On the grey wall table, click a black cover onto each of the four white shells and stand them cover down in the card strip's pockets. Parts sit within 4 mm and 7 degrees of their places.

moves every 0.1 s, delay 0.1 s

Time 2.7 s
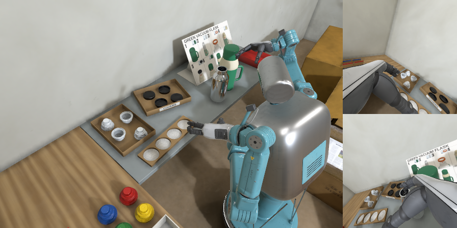C544 R593660516432540439440517578096t515488623i521606624m504606625e671692564 L530658403484551585598499520096t515512623i521394624m504394625e559702345

hold
R500499500 L500499500
R501495499e501496498 L501496499e502496498
R501491498e503491497 L501492499e503492497
R501486498e504488495 L501488498e503488495
R501484499e505485494 L501484499e503483494
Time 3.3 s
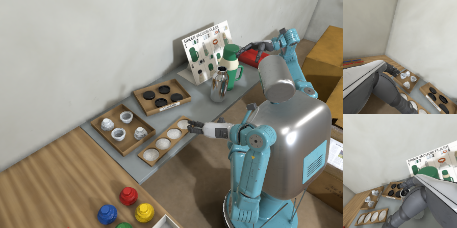C544 R593658516432540439440516578096t515488623i521606624m504606625e671690563 L530656403484551585598499520096t515512623i521394624m504394625e560701344

R501480499501500500500e506482493 L501480499501500500500e504479493
R501477499e506479493 L501477499e504476493
R500473500e504476492 L500473499e504472493
R500473500e504477492 L500473500e504471493
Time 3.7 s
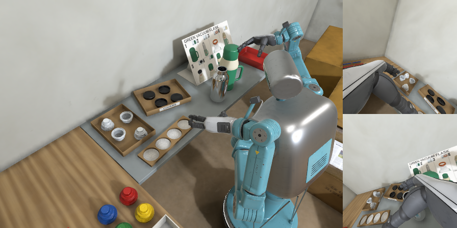C544 R594649515432540439440516578096t515488623i521606624m504606625e673682560 L531647403484550585598499520096t515512623i521394624m504394625e562692341

R500476500e504479493 L500475500e503473493
R500478500500500501500e505480493 L500478500e502476493
R500479500e506481493 L500480500e502478494
R500480500e505481494 L500481500e502479494
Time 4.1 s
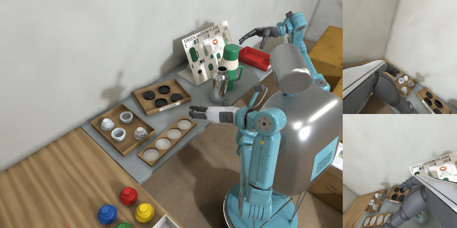C544 R594639515432540439440516578096t515488623i521606624m504606625e675672557 L531636402484550585598499520096t515512623i521394624m504394625e563680338

R500480500e504481494 L500480500e502478494
R500480500e504480494 L500480500e502477494
R500479500e504479494 L500479500e502476494
R500479500e504480494 L500479500e502477494
